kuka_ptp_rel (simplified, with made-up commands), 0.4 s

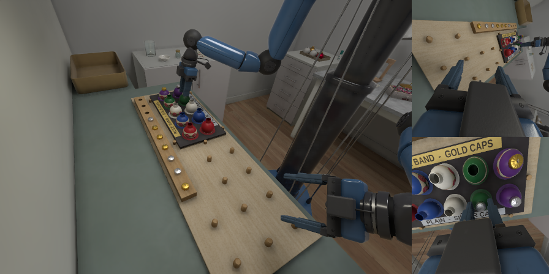R joints 50 3 103 6 -98 -35, 356 -510 84, 17 -4 -98, -24 -97 0, 33. L joints 10 14 87 55 -97 -36, 546 110 166, 12 -81 -58, -64 -51 57, 75. Torso joints 808. Base. Camera 836 130 511, -53 -53 -66, -74 67 7

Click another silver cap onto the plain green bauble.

R: PTP_REL {A1 -0.75, A2 1.56, A3 0.00, A4 -0.09, A5 -1.50, A6 0.89}
R: GRIP(30.9)
L: PTP_REL {A1 -0.02, A2 0.04, A3 -0.07, A4 -0.02, A5 0.03, A6 0.00}
